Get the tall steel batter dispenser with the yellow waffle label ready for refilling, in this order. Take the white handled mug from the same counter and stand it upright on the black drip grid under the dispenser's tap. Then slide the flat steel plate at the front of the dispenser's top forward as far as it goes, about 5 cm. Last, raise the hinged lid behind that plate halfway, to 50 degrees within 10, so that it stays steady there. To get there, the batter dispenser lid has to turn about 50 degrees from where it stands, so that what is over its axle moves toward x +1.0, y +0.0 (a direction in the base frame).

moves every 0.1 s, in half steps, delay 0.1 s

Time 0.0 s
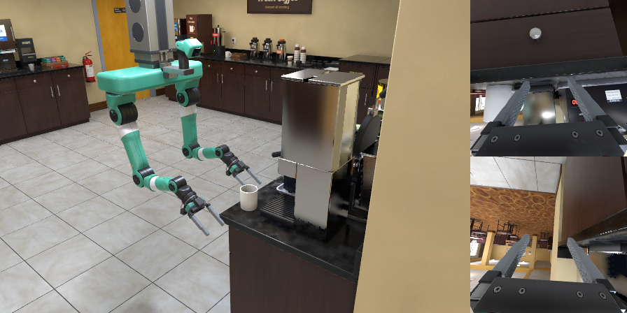C522 R478709565565554446564500577080e391683636 L522709658565554447564500577080e436687728

hold
L489508509498500499500
L471520524497500497500
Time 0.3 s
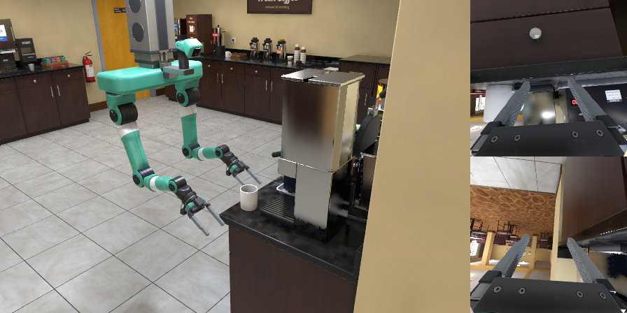C522 R478709565565554446564500577080e391683636 L522709657565554447564500577080e436687728

L447532543496500494500
L429538558494500492500
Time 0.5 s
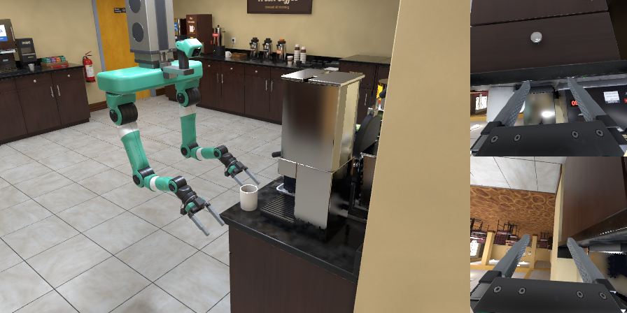C522 R478709565565554446564500577080e391683636 L519711660566553446563500577080e434686731

L417538569494500492500
L411532575494500492500
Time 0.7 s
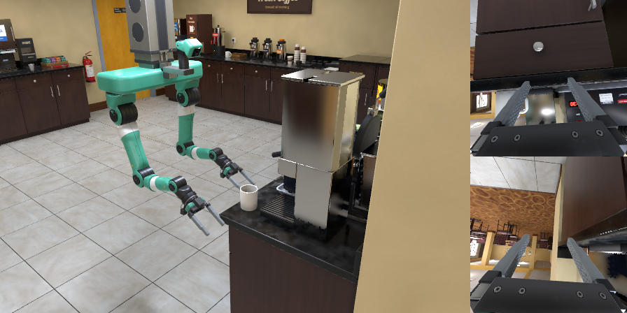C522 R478709565565554447564500577080e392683636 L513715665567550445563500577080e427685736

L410522577494500492500
L408510576492500491500
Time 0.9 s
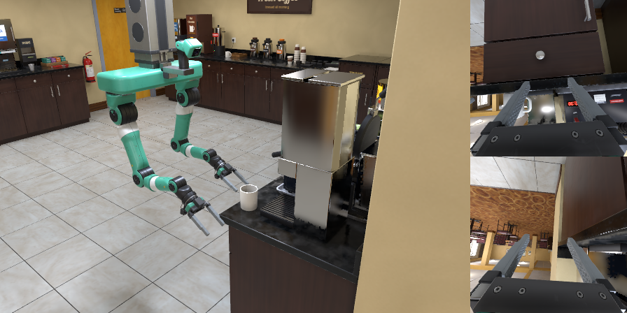C522 R478709565565554447564500577080e391683636 L507717670568548445563500577080e418683744

L420504568494500494500
L435498554495500496500
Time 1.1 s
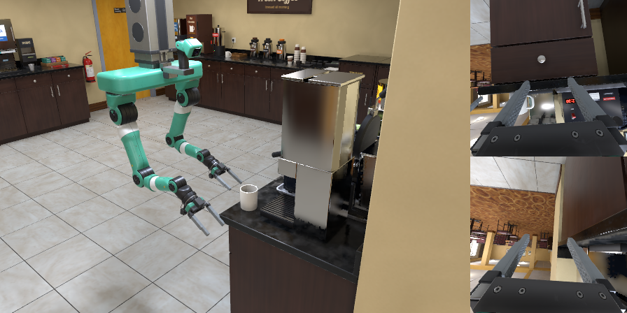C522 R478709565565554447564500577080e392683636 L496718679569545443563500577080e410678751

L461496533497500497500
L480498516
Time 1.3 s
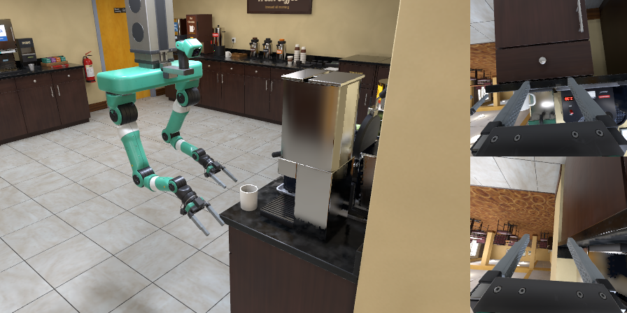C522 R478709565565554447564500577080e391683636 L491718684570543443563500577080e404673756

hold
L500500500
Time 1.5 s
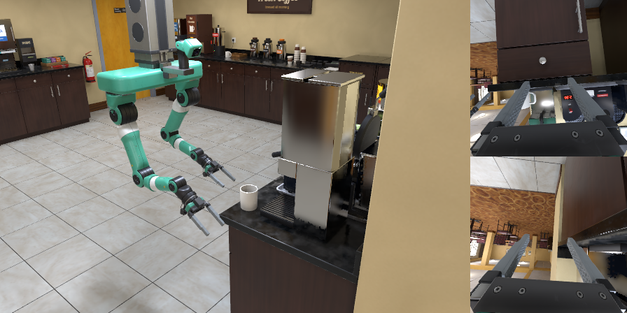C522 R478709565565554447564500577080e392683636 L489718685570543443563500577080e402672757

hold
hold
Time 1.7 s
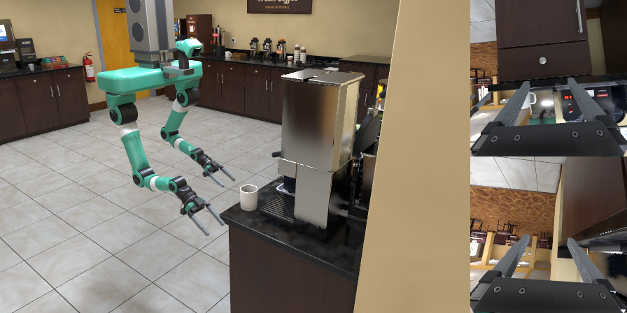C522 R478709565565554446564500577080e391683636 L489718685570543443563500577080e402671758

L503496499501500498500
L513484498501500490500
L532460498502500475500
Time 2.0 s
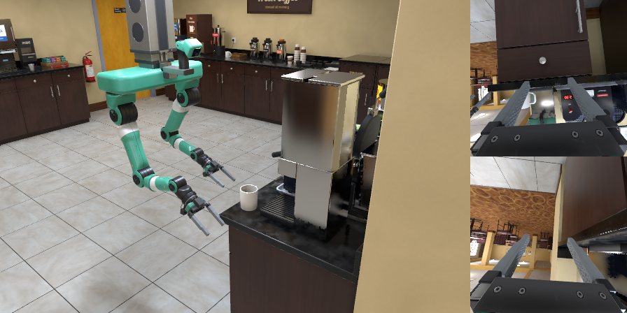C522 R478709565565554446564500577080e391683636 L490718685570542443563500577080e402672758

L554428497504498457500
L571394497506498439500
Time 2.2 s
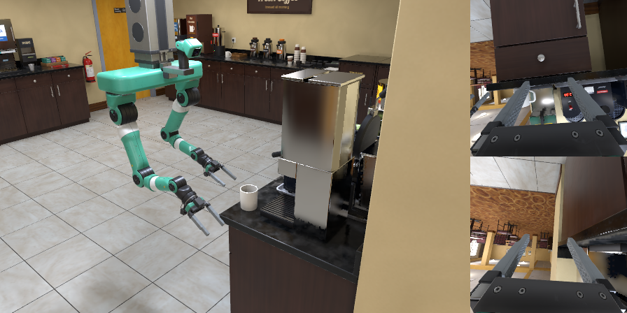C522 R478709565565554446564500577080e391683636 L492715684572539443563495577080e402672757

L579360497512496422500
L574330500518496405500
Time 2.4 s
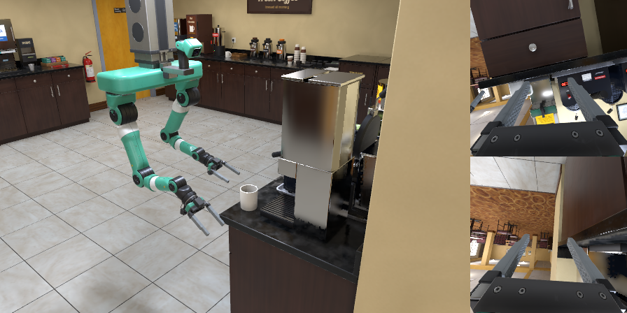C522 R478709565565554446564500577080e391683636 L498707684578527444561483577080e402673754

L561306500527494391500
L537294496537494379500
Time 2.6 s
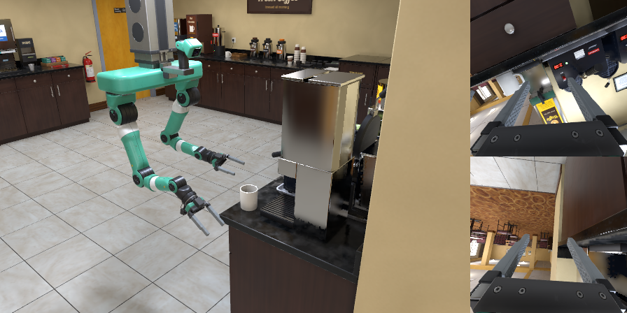C522 R478709565565554446564500577080e391683636 L505692684584507446553463576080e403675750

L509294486547494370500
L477314473561494365500
